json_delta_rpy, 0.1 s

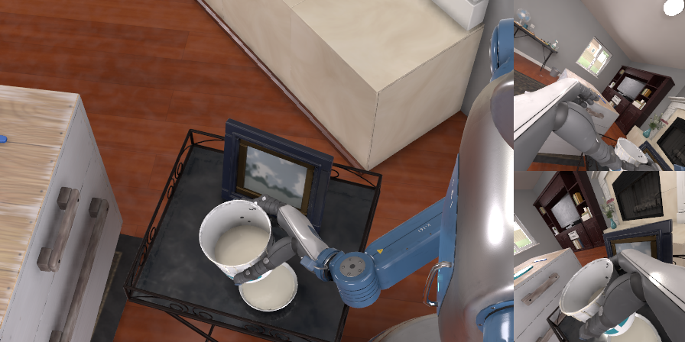R 523 -201 614, 86 10 -50, 16 -98 8, 136, tips 19 -12 176, 30 152 175, 5 140 178, -18 138 172, -39 137 151. L 492 134 765, 15 -97 -17, -96 -10 -26, 136, tips 21 15 175, 30 -148 177, 6 -149 178, -18 -150 173, -40 -147 146. Camera 315 590 2186, 11 -52 -85, -99 -16 -3

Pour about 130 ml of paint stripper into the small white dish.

{"right": {"position": {"x": 19.0, "y": 2.9, "z": -2.8}, "rotation": {"roll": 0.6, "pitch": -0.7, "yaw": 1.7}, "grip": 0.90}}
